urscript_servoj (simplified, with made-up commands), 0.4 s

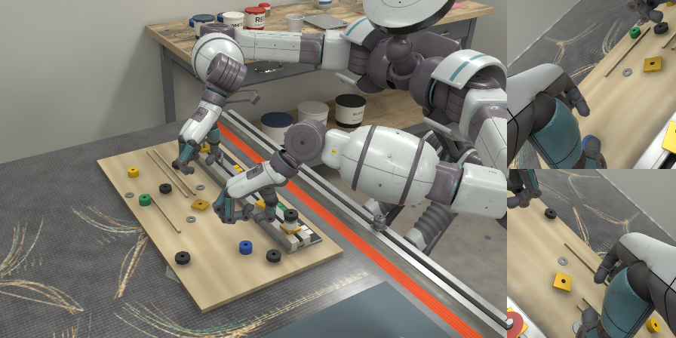R joints 129 41 -82 110 63 -74 55, 785 -44 87, 4 1 -100, 96 29 4, 27, tips 24 26 133, 25 91 135, 9 54 93. L joints 126 57 -81 109 73 -64 33, 790 194 69, 3 -2 -100, -92 40 -3, 21, tips 24 -29 133, 25 -87 135, 9 -54 93. Torso joints 268. Base. Camera 1296 1041 806, -45 -73 -52, -85 52 1
right: servoj([2.2434, 0.7109, -1.4387, 1.9207, 1.0918, -1.2969, 0.9614])
right: rq_move(198)
right: set_thumb([0.024, 0.026, 0.133])
right: set_index([0.025, 0.091, 0.135])
right: set_middle([0.009, 0.054, 0.093])
left: servoj([2.1984, 0.9891, -1.4218, 1.9106, 1.2658, -1.1109, 0.5724])
left: rq_move(209)
left: set_thumb([0.024, -0.029, 0.133])
left: set_index([0.025, -0.087, 0.135])
left: set_middle([0.009, -0.054, 0.093])
set_torso([0.268])
set_base([0.000, 0.000, 0.0000])

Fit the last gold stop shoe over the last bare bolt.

right: servoj([2.1776, 0.6182, -1.4710, 1.8192, 1.0389, -1.1781, 0.8865])
left: servoj([2.1679, 1.0034, -1.4520, 1.9024, 1.1568, -1.1111, 0.6985])
left: set_thumb([0.025, -0.030, 0.133])
set_torso([0.269])
set_base([0.000, 0.000, -0.0001])
